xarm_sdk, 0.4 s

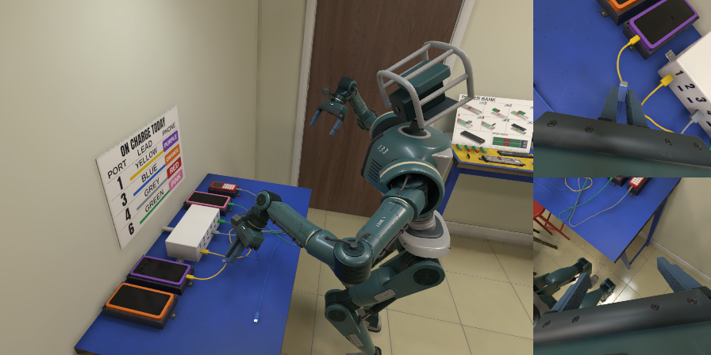R 338 -254 259, 37 44 -82, 77 -64 0, 110. L 534 398 69, 45 38 -81, 66 -75 1, 15. Base. Camera 289 1053 782, 18 -83 -52, -97 -24 4
right.set_servo_cartesian([337.8, -253.9, 258.6, 179.9, -34.9, 50.3])
right.set_gripper_position(850)
left.set_servo_cartesian([534.4, 397.5, 69.3, 179.3, -35.9, 41.6])
left.set_gripper_position(115)
base.move(0.0, 0.0, 0.0)

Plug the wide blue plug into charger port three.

right.set_servo_cartesian([337.8, -253.8, 258.6, 179.9, -35.0, 50.4])
left.set_servo_cartesian([559.0, 350.4, 67.6, 178.8, -35.8, 23.9])
left.set_gripper_position(0)
